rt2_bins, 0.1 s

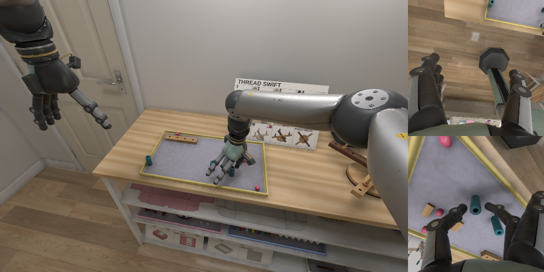R 628 -47 51, 0 0 -100, -65 76 0, 33, tips 0 -26 145, 23 100 131, 0 25 146, -23 103 129. L 471 367 354, 0 0 -100, 0 -100 0, 126, tips 0 76 145, 23 -74 147, 0 -74 147, -23 -74 147. Base. Camera 141 12 612, 77 9 -64, 11 -99 0

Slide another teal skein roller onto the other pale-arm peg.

0 128 128 128 128 128 128 188 128 128 128 128 128 128 128 128 128 128 128 128 128 128 128 128 128 128 0 128 128 128 128 128 128 128 128 128 128 128 128 128 128 128
